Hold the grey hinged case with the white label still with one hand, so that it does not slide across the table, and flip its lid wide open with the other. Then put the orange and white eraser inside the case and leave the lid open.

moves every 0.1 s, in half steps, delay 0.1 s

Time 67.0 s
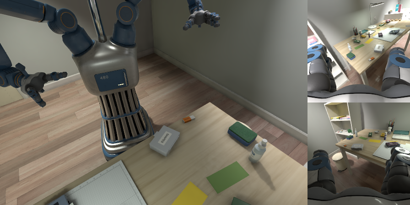C542 R395592380595507470469517406115t500428616i515570617m485570617e332519427 L551569460494507400402516508115t500572616i515429617m485429617e514499514

hold
R500504500 L500504500
R500516500e500516500 L500516500e500516500
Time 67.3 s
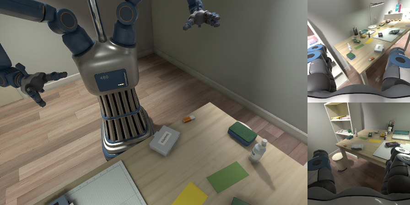C542 R395592380595507470469517406115t500428616i515570617m485570617e332519427 L551569460494507400402516508115t500572616i515429617m485429617e514499514

R500532500e500532502 L500532500e498534500
R500544500e500546500 L500544500e500546500
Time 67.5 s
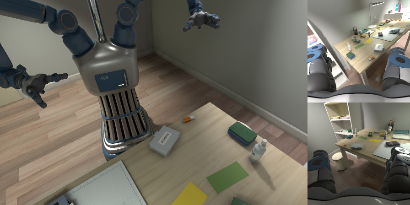C542 R395595380595507470469517406115t500428616i515570617m485570617e331520427 L551572460494507400402516508115t500572616i515429617m485429617e514501514

R500552500e499550496 L500552500e506548499
R500550502e499550496 L500550502e506548499
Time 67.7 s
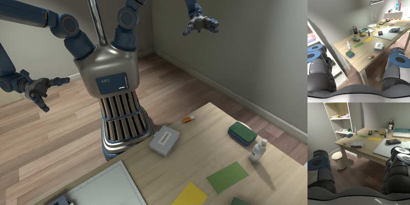C542 R395601380595507470469517406115t500428616i515570617m485570617e331525427 L551577460493507400402516508115t500572616i515429617m485429617e514506514

R500544500e498544498 L500544502e502544500
R500538500e500540500 L500538500e498540500
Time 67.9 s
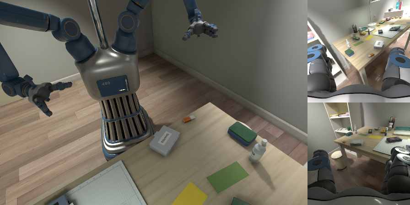C542 R395606380595507470469517406115t500428616i515570617m485570617e331531427 L551583460494507400402516508115t500572616i515429617m485429617e515511514

R500540500e500540500 L500540500e500540500
R500540502e500540500 L500538500e500540500
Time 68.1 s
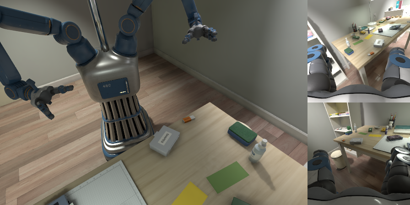C542 R395610380595507470469517406115t500428616i515570617m485570617e331535427 L551587460494507400402516508115t500572616i515429617m485429617e515516514

R500536502e500536502 L500536500e498538502
R500526500e503530507 L500526500e491532502
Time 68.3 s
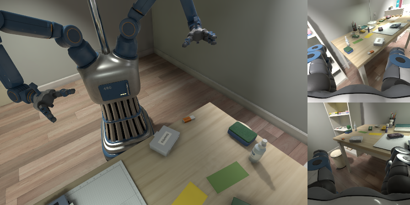C542 R395615380595507470469517406115t500428616i515570617m485570617e331540426 L551591460493507400402516508115t500572616i515429617m485429617e515520514

R500512500e503516507 L500512502e492518500
hold
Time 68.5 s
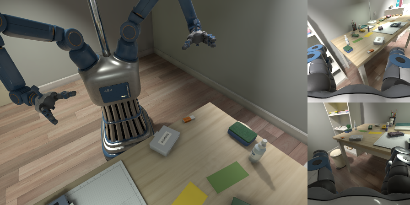C542 R395618380595507470469517406115t500428616i515570617m485570617e331543427 L551594460494507400402516508115t500572616i515429617m485429617e514524514

hold
L500502500
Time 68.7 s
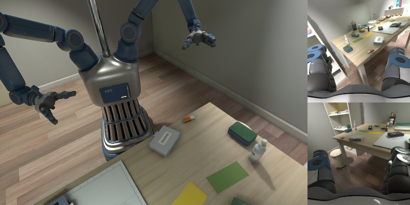C542 R395617380595507470469517406115t500428616i515570617m485570617e332544428 L551593460494507400402516508115t500572616i515429617m485429617e514524514

hold
hold
hold
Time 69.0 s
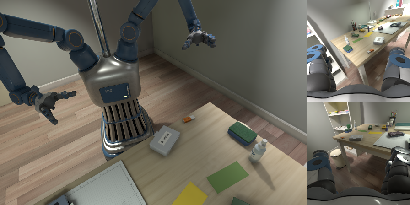C542 R395617380595507470469517406115t500428616i515570617m485570617e332544427 L551594460494507400402516508115t500572616i515429617m485429617e514524514

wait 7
R515504495495496503500t500501500i500498500m500498500 L493508484504502499500t500499500i500502500m500502500
R533506490491494506500t500507500i500492500m500492500 L484516466509504498500t500492500i500508500m500508500
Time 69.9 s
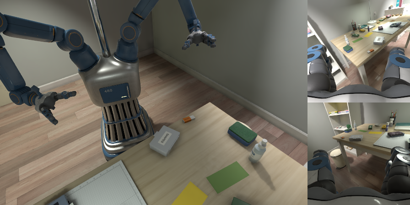C542 R395617380595507470469517406115t500428616i515570617m485570617e332544427 L551594460494507400402516508115t500572616i515429617m485429617e514524514

R552510484488490510500t500512500i500488500m500488500 L479526445513506498500t500490501i500509501m500509501
R567514481483488513500t500511499i500489499m500489499 L473532431517508497500t500493503i500505502m500505502
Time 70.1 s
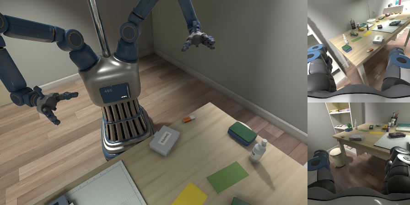C542 R398618379596508472471513405115t500430616i515567618m485567618e333544426 L550595457492510401402517510115t500570616i515432618m485432618e514524513

R580518478478484516500t500510499i500490499m500490499 L467538422519510496500t500500499i500500499m500500499
R585518474478484518500t500511500i500489500m500489500 L464540415521510496500t500498499i500502499m500502499
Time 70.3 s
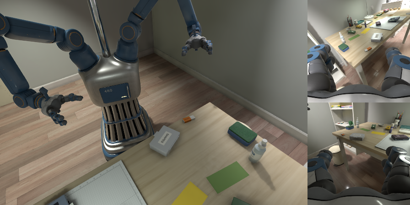C542 R406620377596511476475506403098t500438616i515559618m485559618e336546423 L547599449489516402402517513104t500564617i515437618m485437618e514524511

R587518475478484518500t500512500i500488500m500488500 L463540413523510497500t500499498i500502499m500502499
R588518477478482516500t500512500i500488500m500488500 L463540413523510497500t500498499i500503499m500503499
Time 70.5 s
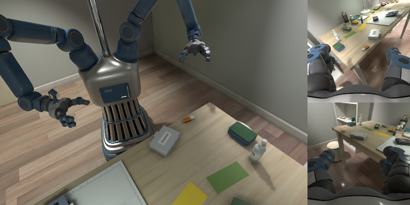C542 R415622374597516481481496402088t500444616i515554617m485554617e341548419 L543604440486524404403517519104t500564617i515438618m485438618e514524508

R588518477478482516500t500511500i500488500m500488500 L464540415521510496500t500496501i500503501m500503501
R587518475476484518500t500512500i500489500m500489500 L465540413521510496500t500485502i500512502m500512502
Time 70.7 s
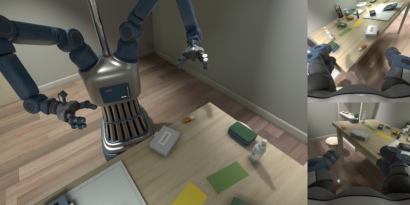C542 R425624371597520486489487401074t500451616i515547618m485547618e346550415 L539608430482532407404516524101t500562616i515439618m485439618e515525504

R587518475476484518500t500503500i500497500m500497500 L465540413522510494500t500498500i500501500m500501500
R586518477476484518500t500511497i500491498m500491498 L463540413522510494500t500492500i500507500m500507500
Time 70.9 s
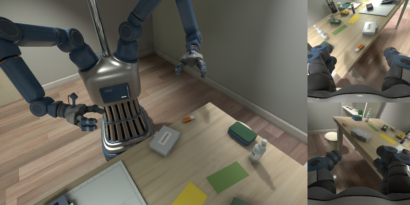C542 R434626368596525490496478403061t500457616i515541618m485541618e353552412 L535613421479540411406516529094t500558617i515442618m485442618e516526499

R587518475478484518500t500504500i500496500m500496500 L463540413521510496500t500506498i500496498m500496498
R589516475478484518500t500508498i500494499m500494499 L464540415523508497500i500496499m500496499
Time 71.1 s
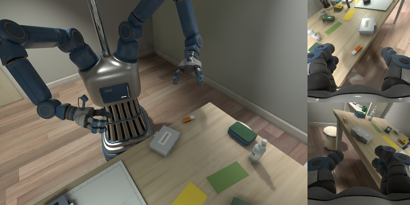C542 R444628366595531494504469405056t500460616i515538617m485538617e360554409 L531617411476547415407515534088t500555617i515445619m485445619e517529493

R588518477478484518500t500500501i500500501m500500501 L464540415521508496500
R586518477476484518500 L463540413519510496500
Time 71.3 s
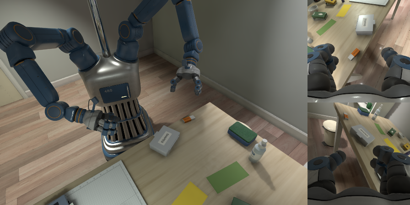C542 R454630363593537498513462408048t500464615i515535617m485535617e368556407 L527622401474555420409513539091t500557616i515444618m485444618e517531486

R587518475476484516500 L464544415519510496500
R586518477478484516500 L466546418519508496500
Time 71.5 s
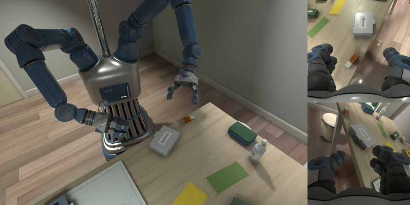C542 R463632360590543500521455413048t500464616i515535617m485535617e377558405 L523626392472561426410511543096t500560616i515442618m485442618e517535478

R580516479478486516500t500499500 L468548426519508496500
R569512481481486514500 L472548439519508496500
